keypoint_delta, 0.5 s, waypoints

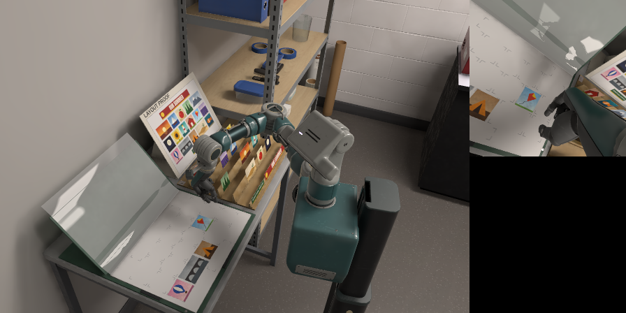R -55 989 1006, 48 86 -21, -72 51 46, 9, tips 15 30 124, 15 64 126, 6 44 74, -10 40 66, -21 39 59. Base. Camera 1084, 2 62 78, 100 -3 0

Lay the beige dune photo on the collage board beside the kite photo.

R619488660457529519445519526t500501500i500500500m500500500r500500500l500499499 B500500500
